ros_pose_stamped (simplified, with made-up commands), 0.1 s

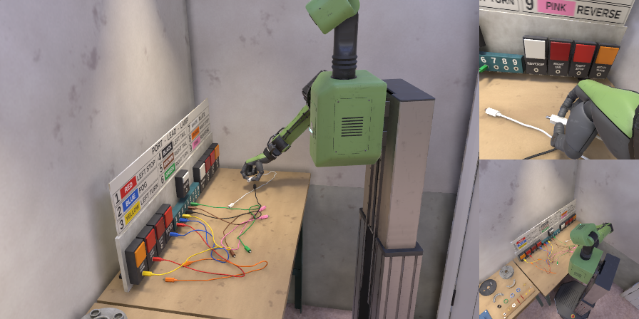R 297 -569 51, 26 37 -89, 84 -54 2, 2, tips 17 34 106, 19 57 108, 7 45 65, -10 43 58. Base. Camera 346 1152 877, 0 -92 -39, -100 2 -4
pose: {position: {x: 0.2971, y: -0.5694, z: 0.0507}, orientation: {x: -0.851, y: -0.470, z: -0.208, w: 0.105}}
gripper: {position: 0.0019}
thumb: {thumb_x: 0.0170, thumb_y: 0.0341, thumb_z: 0.1062}
index: {index_x: 0.0189, index_y: 0.0573, index_z: 0.1083}
middle: {middle_x: 0.0065, middle_y: 0.0447, middle_z: 0.0648}
ring: {ring_x: -0.0103, ring_y: 0.0425, ring_z: 0.0578}
base: {forward: 0.0000, left: 0.0000, turn_left: 0.000}

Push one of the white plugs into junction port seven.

pose: {position: {x: 0.2969, y: -0.5685, z: 0.0807}, orientation: {x: -0.851, y: -0.471, z: -0.207, w: 0.108}}
gripper: {position: 0.0000}
thumb: {thumb_x: 0.0176, thumb_y: 0.0376, thumb_z: 0.1046}
index: {index_x: 0.0190, index_y: 0.0531, index_z: 0.1064}
middle: {middle_x: 0.0066, middle_y: 0.0448, middle_z: 0.0648}
ring: {ring_x: -0.0103, ring_y: 0.0419, ring_z: 0.0576}
base: {forward: 0.0001, left: 0.0000, turn_left: 0.000}
